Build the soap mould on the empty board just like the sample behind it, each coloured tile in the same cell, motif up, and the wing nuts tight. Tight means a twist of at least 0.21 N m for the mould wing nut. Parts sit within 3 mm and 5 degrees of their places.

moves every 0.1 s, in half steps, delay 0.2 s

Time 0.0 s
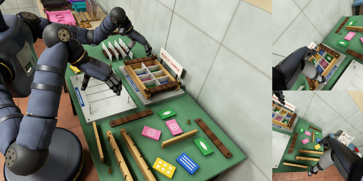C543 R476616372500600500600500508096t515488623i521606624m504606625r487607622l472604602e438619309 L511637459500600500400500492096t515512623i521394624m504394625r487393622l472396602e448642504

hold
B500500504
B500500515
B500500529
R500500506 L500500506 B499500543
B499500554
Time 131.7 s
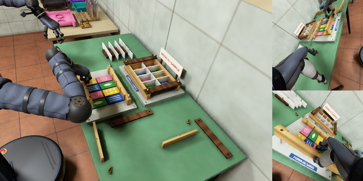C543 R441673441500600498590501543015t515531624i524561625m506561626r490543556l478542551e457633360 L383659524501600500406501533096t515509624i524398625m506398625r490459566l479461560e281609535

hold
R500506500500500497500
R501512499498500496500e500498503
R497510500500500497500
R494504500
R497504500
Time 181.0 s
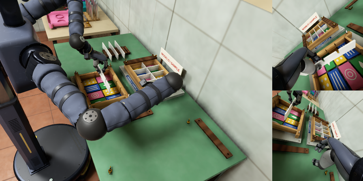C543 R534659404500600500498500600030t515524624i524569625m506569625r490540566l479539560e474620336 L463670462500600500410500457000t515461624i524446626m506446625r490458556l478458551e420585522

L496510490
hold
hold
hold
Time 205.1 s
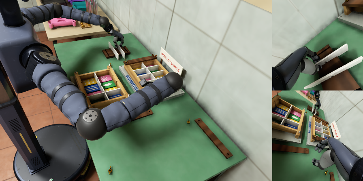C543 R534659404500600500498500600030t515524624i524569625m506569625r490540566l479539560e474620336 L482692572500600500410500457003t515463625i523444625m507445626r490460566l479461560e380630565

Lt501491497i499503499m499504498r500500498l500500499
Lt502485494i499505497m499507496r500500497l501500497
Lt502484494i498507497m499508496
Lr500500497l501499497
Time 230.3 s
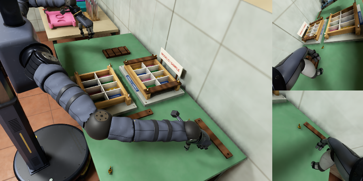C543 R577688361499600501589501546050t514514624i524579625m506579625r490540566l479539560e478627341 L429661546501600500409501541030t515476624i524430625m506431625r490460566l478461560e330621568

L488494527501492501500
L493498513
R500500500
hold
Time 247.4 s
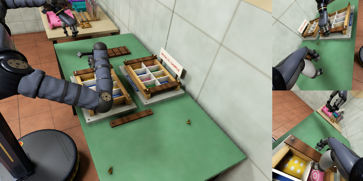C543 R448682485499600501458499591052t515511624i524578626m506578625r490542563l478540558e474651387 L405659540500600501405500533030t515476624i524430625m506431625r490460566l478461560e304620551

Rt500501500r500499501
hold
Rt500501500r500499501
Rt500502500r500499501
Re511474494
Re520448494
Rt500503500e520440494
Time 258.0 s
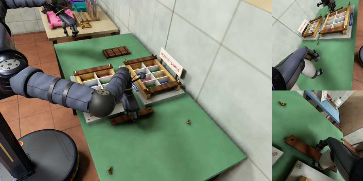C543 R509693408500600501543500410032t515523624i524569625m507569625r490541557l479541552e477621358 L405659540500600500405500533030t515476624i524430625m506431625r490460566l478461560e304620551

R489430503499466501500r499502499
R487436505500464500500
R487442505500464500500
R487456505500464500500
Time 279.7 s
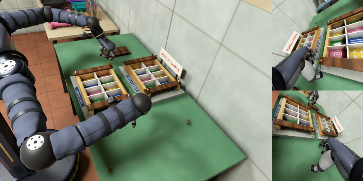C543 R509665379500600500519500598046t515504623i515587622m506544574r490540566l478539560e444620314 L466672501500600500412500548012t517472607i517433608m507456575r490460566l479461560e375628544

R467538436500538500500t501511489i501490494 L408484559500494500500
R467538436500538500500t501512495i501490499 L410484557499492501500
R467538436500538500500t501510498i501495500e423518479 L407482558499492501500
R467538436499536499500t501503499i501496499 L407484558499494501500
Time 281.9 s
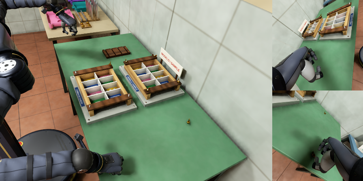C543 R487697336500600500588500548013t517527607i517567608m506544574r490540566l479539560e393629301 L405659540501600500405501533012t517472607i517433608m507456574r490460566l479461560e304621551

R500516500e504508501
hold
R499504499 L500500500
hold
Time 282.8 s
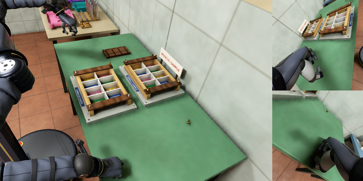C543 R487703336501600500588500548009t517530606i518564608m506543574r490540566l479539560e394631301 L405659540501600500405501533012t517472607i517433608m507456574r490460566l479461560e304620551

Rt500502500i500495500
Rt500503500i500496501
Rt501499500i500499500
Rt501502498i501498498m500500498r500500498l500500498
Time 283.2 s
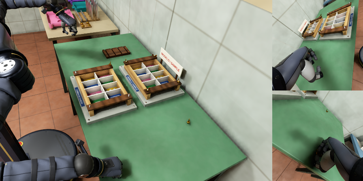C543 R487703336501600500588499548004t517532606i518559607m506543574r490540566l479539560e394631301 L405659540501600500405501533012t517472607i517433608m507456574r490460566l479461560e304620551

Rt501503498i501497498m500500497r500500497l500500497
Rm500500497r500500497
Rt500504499i500496499m500500497r500500497l501500497
Rm500500497r500500497
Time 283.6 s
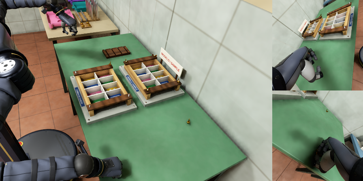C543 R487703336501600500588500548003t518533606i519559607m506544573r490540564l479539558e394631301 L405659540500600500405501533012t517472607i517433608m507456574r490460566l479461560e304620551

Rm500500497r500500497l501501498
Rm500500497r500500497l500500498
R499500499
R499492499m500500497r500501497l500500498
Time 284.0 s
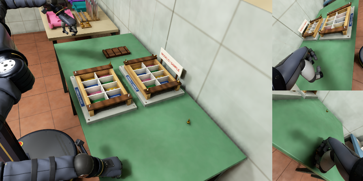C543 R487703336501600500588500548003t517534606i518559607m506544569r490540561l479539555e394631301 L405659540501600500405501533012t517472607i517433608m507456574r490460566l479461560e304620551

R499480501499498501500
R496466507499494501500i501495498m500500497l500501498
R492462520500488500500
R487468531500482500500m500501498r499501499l500501499
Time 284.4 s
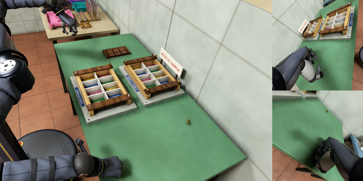C543 R487701336500600499587500549003t517534606i518558607m506544565r490541558l479539553e394630301 L405659540500600500405500533012t517472607i517433608m507456574r490460566l479461560e304620551

R483470544500474500500e500500500
R476472554501468501500e503502500
R473472560501464501500r500502499l500501500e508500500
R473472563500462500500
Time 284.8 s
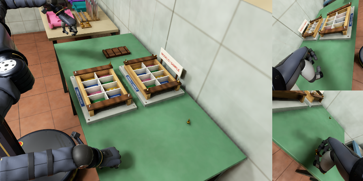C543 R484694343500600499580500560003t517534606i519558607m506544563r490541556l478541551e393628301 L405659540500600500405501533012t517472607i517433608m507456574r490460566l479461560e304620551

R475472561500462500500
R473472560501464501500
R475472561501464501500e525502499
R473472560500464500500e531504502
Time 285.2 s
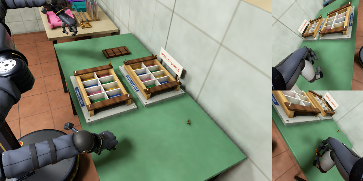C543 R478688356500600499560501580003t517534606i519558607m506545563r490543556l478542551e396627300 L405659540500600500405501533012t517472607i517433608m507456574r490460566l479461560e304620551

R475472561500464500500e535500501
R475472561501464501500
R475472561501462501500
R473472560500462500500
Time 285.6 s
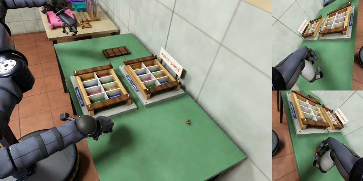C543 R472681370501600499535501594003t517534606i519558607m506545563r490543556l478542551e403627300 L405659540500600500405500533012t517472607i517433608m507456574r490460566l479461560e304621551

R473472560500464500500
R475472561501464501500
R473476563501464501500e565496515
R475480561500464500500e570498522
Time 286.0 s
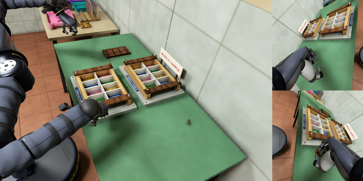C543 R467675384501600499507501600003t517534606i519558607m506545563r490543556l478542551e414625302 L405659540501600500405501532012t517472607i517433608m507456574r490460566l479461560e304621551

R473492560500464500500
R473506560501464501500
R476518554501468501500
R483524544500474500500
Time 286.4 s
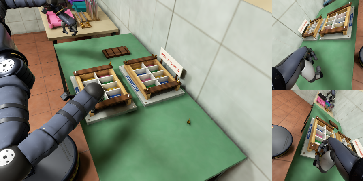C543 R461671398501600499479501598003t517534606i519558607m506545563r490543556l478542551e430624306 L405659540501600500405501533012t517472607i517433608m507456574r490460566l479461560e304620551

R488528530500482500500
R492524514500490500500
R494516506
R499508501503498500500
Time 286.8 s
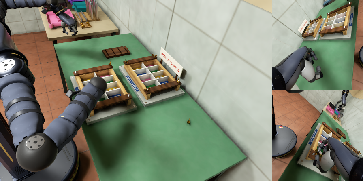C543 R457676407500600499459501591003t517534606i519558607m506545563r490543556l478542551e443620313 L405659540500600500405500533012t517472607i517433608m507456574r490460566l479461560e304620551

hold
hold
hold
hold
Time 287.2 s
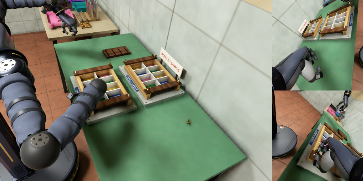C543 R456678408500600500457500590003t517534606i519558607m506545563r490543556l478542551e444620314 L405659540501600500405501533012t517472607i517433608m507456574r490460566l479461560e304620551

R500504500
R500510503
R500510503
R499508501
R500504500
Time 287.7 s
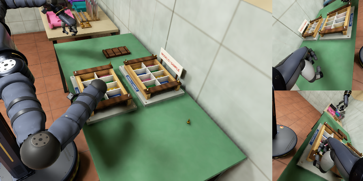C543 R456679409500600500457500590003t517534606i519558607m506545563r490543556l478542551e444620314 L405659540501600500405501533012t517472607i517433608m507456574r490460566l479461560e304620551

R501502499
R501504499
R500504500
hold
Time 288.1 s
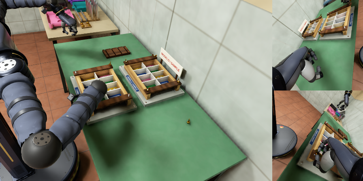C543 R456681409500600500457500590003t517534606i519558607m506545563r490543556l478542551e445620314 L405659540500600500405501533012t517472607i517433608m507456574r490460566l479461560e304620551

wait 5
R499502501
R500502500
hold
R500500497
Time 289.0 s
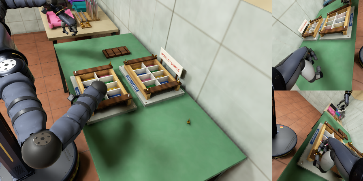C543 R456681409500600500457500590003t517534606i519558608m506545563r490543556l478542551e445620314 L405659540500600500405501533012t517472607i517433608m507456574r490460566l479461560e304620551

hold
R500500500
hold
hold
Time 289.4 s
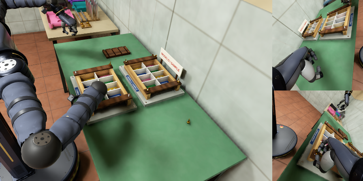C543 R456681408500600500457500590003t517534606i518558608m506545563r490543556l478542551e445620314 L405659540500600500405501533012t517472607i517433608m507456574r490460566l479461560e304620551

R500504500
R500506500
R500508500
R500508500
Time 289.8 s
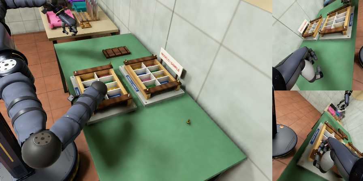C543 R456682409500600500457500590003t517534606i518558608m506545563r490543556l478542551e445620314 L405659540500600500405501533012t517472607i517433608m507456574r490460566l479461560e304620551

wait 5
Rt500502499i501497499
Rt501500500i500499500
Rt500498500i500501500
Rt500496501i499503500
Rt500495501i500504500
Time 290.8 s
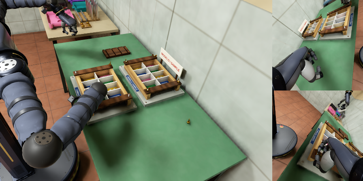C543 R456683409500600500457500590003t517533606i519558608m506545563r490543556l478542551e445620314 L405659540500600500405501533012t517472607i517433608m507456574r490460566l479461560e304620551

Rt500496500i499506500m500499503r500499502l500499501
Rm500499506r500496503l500500503
Rm500500506r500499505l500499503
Rm500500506r500499503l501498505
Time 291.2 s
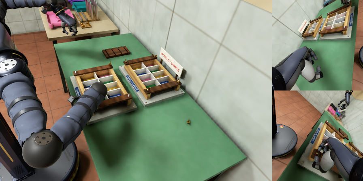C543 R456683409500600500457500590011t518528607i518563608m506544563r490543556l478541551e445620314 L405659540500600500405500533012t517472607i517433608m507456574r490460566l479461560e304620551

Rm500500506r500501505
Rl500500503
Rr500501503l500500502
Rr500500502
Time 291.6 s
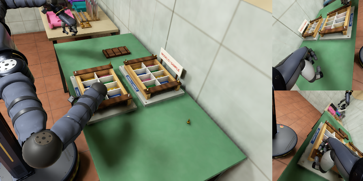C543 R456683409500600500457500590012t518527607i517566608m506543572r490541562l478539557e445620314 L405659540500600500405501533012t517472607i517433608m507456574r490460566l479461560e304620551

R500486500l501500501
R500462500r500499501l501500501
R508446480500498500500r500499501
R520442447500494500500
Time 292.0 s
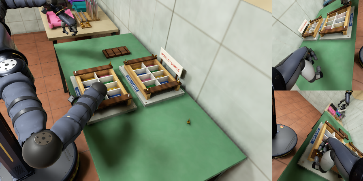C543 R456682409500600500457500590012t518527607i517566608m506543574r490541565l478539559e445620314 L405659540500600500405500533012t517472607i517433608m507456574r490460566l479461560e304620551

R531458421499492501500t500499500i500501500e447518469
R536484407499488501500e448522473
R538506401500488500500
R541522401499488501500
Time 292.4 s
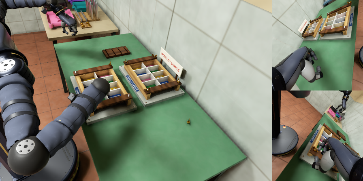C543 R460671398501600500454500589013t518527607i517566608m506544574r490540566l479539559e437622309 L405659540501600500405501533012t517472607i517433608m507456574r490460566l479461560e304620551

R540530403497488500500
R538534401497488500500e477508492
R540534400497488500500
R540534400497488500500
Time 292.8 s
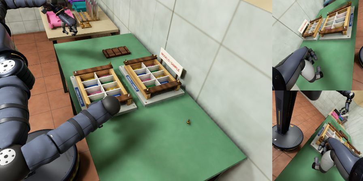C543 R469674377500600501446500584014t518526607i517567608m506544574r490540566l479539559e427624305 L405659540501600500405501533012t517472607i517433608m507456574r490460566l479461560e304621551

R538534401497488500500
R540532403499486499500
R540532403499486499500e519500507
R538534401497488500500e524498509
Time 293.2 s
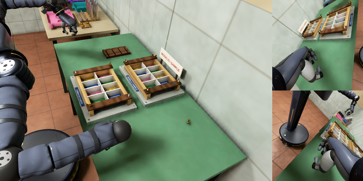C543 R477681355500600500439500579014t518526607i517567608m506544574r490540566l479539559e425625305 L405659540500600500405501533012t517472607i517433608m507456574r490460566l479461560e304620551

R536530410497490500500e530498512
R529526423497490500500
R523520441497492500500
R516514460497494500500
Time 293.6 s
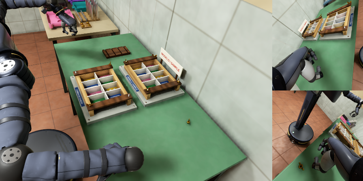C543 R484687336500600501433500574014t518526607i517567608m506544574r490540566l479539559e430624306 L405659540501600500405501533012t517472607i517433608m507456574r490460566l479461560e304620551

R509508479
R503504491
hold
hold
